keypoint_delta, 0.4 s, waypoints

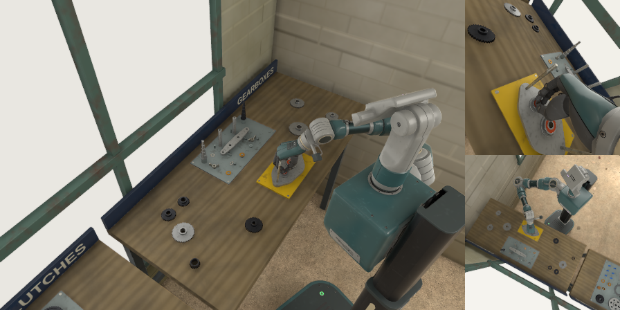R 199 1045 903, -1 100 1, -100 -1 8, 2, tips 14 38 124, 24 55 125, 6 56 125, -10 40 66, -22 39 59. Base. Camera 1091, 0 73 68, 100 0 0

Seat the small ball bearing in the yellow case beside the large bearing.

R500513500499500499508500498t502511496i499494498m500494497r500500497l501500498 B500500500
